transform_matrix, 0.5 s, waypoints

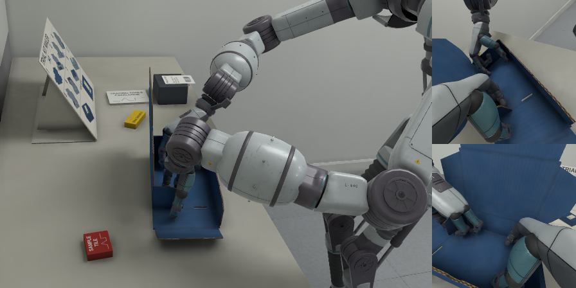R 696 57 23, -1 38 -93, 100 2 0, 51, tips 22 9 153, 22 105 155, 9 55 93. L 723 243 21, 12 15 -98, -7 99 14, 53, tips 18 -23 153, 29 -80 148, 6 -113 147. Base. Camera 819 1204 772, -16 -85 -50, -99 13 10
right matrix: -0.020 1.000 -0.014 0.696 0.926 0.024 0.376 0.057 0.376 -0.005 -0.926 0.023; gripper: 0.051; thumb: 0.022 0.009 0.153; index: 0.022 0.105 0.155; middle: 0.009 0.055 0.093
left matrix: -0.990 -0.070 0.124 0.723 -0.051 0.988 0.146 0.243 -0.133 0.139 -0.981 0.021; gripper: 0.053; thumb: 0.018 -0.023 0.153; index: 0.029 -0.080 0.148; middle: 0.006 -0.113 0.147
base: 0.000 0.000 0.000

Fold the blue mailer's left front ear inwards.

right matrix: -0.014 0.999 -0.031 0.696 0.930 0.024 0.367 0.059 0.367 -0.024 -0.930 -0.002; gripper: 0.052; thumb: 0.019 0.010 0.153; index: 0.019 0.110 0.155; middle: 0.009 0.055 0.094
left matrix: -0.993 -0.065 0.100 0.723 -0.046 0.981 0.188 0.249 -0.110 0.182 -0.977 0.003; gripper: 0.060; thumb: 0.017 -0.020 0.152; index: 0.031 -0.096 0.150; middle: 0.008 -0.107 0.150
